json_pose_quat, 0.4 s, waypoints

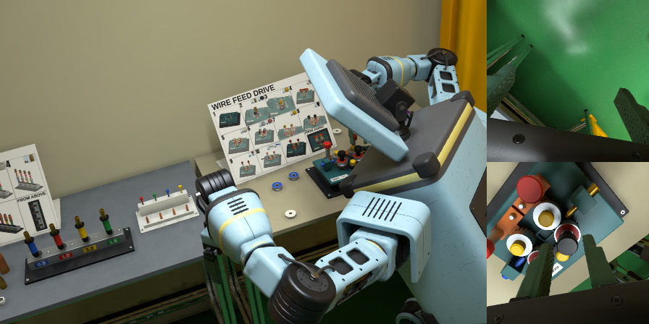R 368 -318 142, 0 -1 -100, -95 -31 0, 33. L 373 421 248, 0 0 -100, 0 100 0, 110. Base. Camera -249 1123 1118, 51 -67 -54, -84 -53 -14
{"right": {"position": [0.368, -0.318, 0.142], "rotation": [0.004, 0.810, -0.587, 0.002], "gripper": 0.033}, "left": {"position": [0.373, 0.421, 0.248], "rotation": [0.000, 0.000, -1.000, 0.000], "gripper": 0.110}, "base": [0.000, 0.000, 0.000]}

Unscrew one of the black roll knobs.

{"right": {"position": [0.368, -0.310, 0.137], "rotation": [0.001, 0.788, -0.615, -0.004]}}
